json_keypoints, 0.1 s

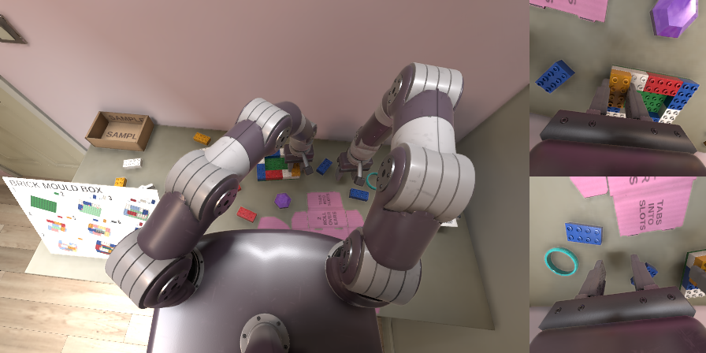R 405 -290 68, 0 0 -100, -6 100 0, 46. L 453 -116 44, 0 0 -100, -7 100 0, 30. Base. Head 0 63. Camera 7 -2 846, 45 0 -89, 0 -100 0
{"right": {"points": [405.5, -289.2, 187.6, 406.9, -322.5, 67.7, 403.0, -256.5, 67.5]}, "left": {"points": [452.8, -115.1, 164.1, 451.5, -90.7, 44.0, 454.8, -140.7, 44.3]}, "base": [0.0, 0.0, 0.000], "head": [-0.001, 1.099]}

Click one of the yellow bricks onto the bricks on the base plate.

{"right": {"points": [404.6, -289.0, 188.3, 406.2, -322.5, 68.4, 402.3, -256.4, 68.2]}, "left": {"points": [452.1, -115.1, 162.0, 450.9, -95.4, 42.0, 453.5, -135.7, 42.1]}, "base": [-0.1, 0.0, 0.000]}
